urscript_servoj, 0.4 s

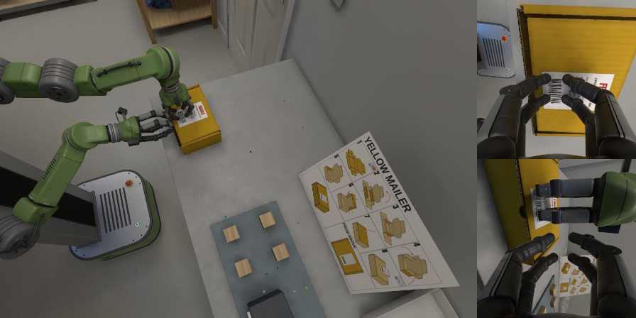R joints -43 -41 56 88 -32 -60 67, 512 5 136, 93 7 -37, 37 3 93, 19, tips 18 -9 147, 18 26 146, -18 26 147, -18 -5 148. L joints -14 10 62 35 50 -134 -112, 570 75 90, 0 0 -100, 100 7 0, 16, tips 18 16 146, 18 -16 147, -18 -17 147, -18 16 147. Torso joints 691. Base. Camera 586 -469 885, 15 34 -93, 94 -34 3
servoj([-0.7521, -0.7238, 0.9750, 1.5443, -0.5593, -1.0498, 1.1781]) # right
rq_move(216) # right
set_thumb([0.018, -0.009, 0.147]) # right
set_index([0.018, 0.026, 0.146]) # right
set_middle([-0.018, 0.026, 0.147]) # right
set_ring([-0.018, -0.005, 0.148]) # right
servoj([-0.2459, 0.1744, 1.0736, 0.6042, 0.8729, -2.3458, -1.9491]) # left
rq_move(223) # left
set_thumb([0.018, 0.016, 0.146]) # left
set_index([0.018, -0.016, 0.147]) # left
set_middle([-0.018, -0.017, 0.147]) # left
set_ring([-0.018, 0.016, 0.147]) # left
set_torso([0.691])
set_base([0.000, 0.000, 0.0000])

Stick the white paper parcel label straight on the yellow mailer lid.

servoj([-0.7519, -0.7325, 0.9904, 1.5337, -0.5618, -1.0474, 1.1805]) # right
rq_move(215) # right
set_thumb([0.018, -0.010, 0.147]) # right
servoj([-0.2427, 0.2120, 1.0566, 0.6097, 0.9022, -2.3894, -1.9224]) # left
rq_move(222) # left
set_thumb([0.018, 0.017, 0.146]) # left
set_middle([-0.018, -0.017, 0.146]) # left
set_ring([-0.018, 0.016, 0.146]) # left
set_base([0.000, 0.000, -0.0001])
